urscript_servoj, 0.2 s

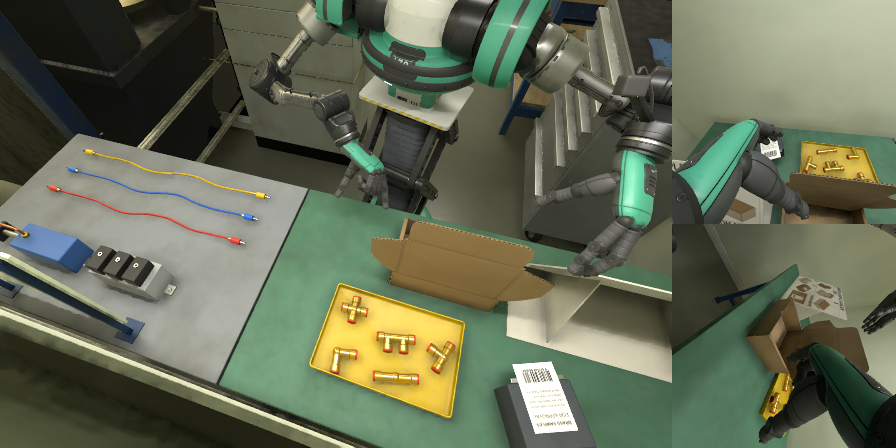R joints 43 31 -58 124 50 -64 -43, 386 66 140, 56 15 -82, -26 97 -1, 72, tips 15 -12 123, 15 105 124, 6 44 74, -10 40 66, -21 39 60. L joints -20 69 55 122 74 -83 66, 418 423 342, 33 -44 -83, -76 -65 3, 96, tips 15 12 123, 21 -106 124, 4 -106 125, -13 -107 122, -28 -104 102. Torso joints 343. Base. Camera 817 303 783, -44 -33 -84, -55 83 -3
servoj([0.7551, 0.5426, -1.0040, 2.1639, 0.8778, -1.1095, -0.7570]) # right
rq_move(64) # right
set_thumb([0.015, -0.012, 0.123]) # right
set_index([0.015, 0.105, 0.124]) # right
set_middle([0.006, 0.044, 0.074]) # right
set_ring([-0.010, 0.040, 0.066]) # right
set_little([-0.021, 0.039, 0.060]) # right
servoj([-0.3450, 1.2029, 0.9662, 2.1316, 1.2838, -1.4413, 1.1520]) # left
rq_move(0) # left
set_thumb([0.015, 0.012, 0.123]) # left
set_index([0.021, -0.106, 0.124]) # left
set_middle([0.004, -0.106, 0.125]) # left
set_ring([-0.013, -0.107, 0.122]) # left
set_little([-0.028, -0.104, 0.102]) # left
set_torso([0.343])
set_base([0.000, 0.000, 0.0000])

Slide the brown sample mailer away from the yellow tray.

servoj([0.7597, 0.5368, -1.0062, 2.1611, 0.9145, -1.1304, -0.7525]) # right
set_index([0.015, 0.106, 0.124]) # right
set_base([0.000, 0.000, -0.0004])
